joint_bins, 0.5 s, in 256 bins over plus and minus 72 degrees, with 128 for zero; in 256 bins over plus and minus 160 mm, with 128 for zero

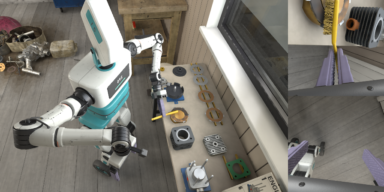R joints -15 128 26 110 -54 83 -148, 382 -335 305, 0 0 -100, 0 -100 0, 128. L joints 27 73 -69 138 16 -33 148, 372 131 62, 55 -54 -64, 62 -25 74, 7. Torso joints 390. Base. Camera 595 -574 1188, -29 55 -79, 88 48 1

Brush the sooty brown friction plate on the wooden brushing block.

128 128 128 128 128 128 128 255 123 133 130 130 124 132 131 0 128 128 128 128
